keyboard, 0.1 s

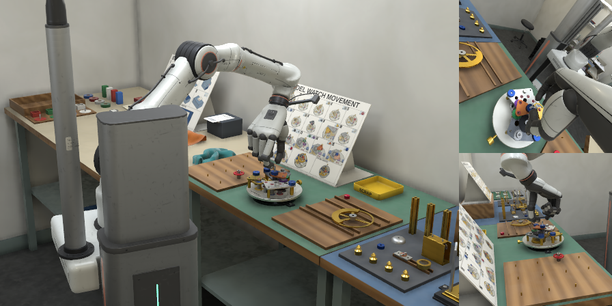R 141 766 2020, 2 100 -2, -49 -1 -87, 13, tips 25 42 155, 24 92 156, 9 62 105, -14 57 94, -30 56 85. Base. Camera 872, 0 34 94, 100 0 0

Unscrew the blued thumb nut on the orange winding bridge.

-
